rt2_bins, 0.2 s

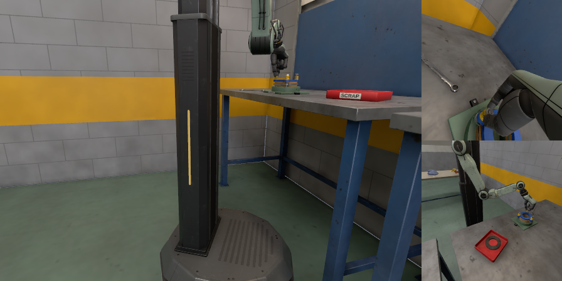R 173 611 973, 0 0 -100, 43 90 0, 1, tips 19 42 148, 22 72 150, 8 52 82, -13 50 73. Base. Camera 151 -890 942, -24 94 -26, 97 25 1

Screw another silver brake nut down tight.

0 127 128 128 128 128 126 255 128 130 127 128 126 127 128 128 127 128 128 128 128 128 128
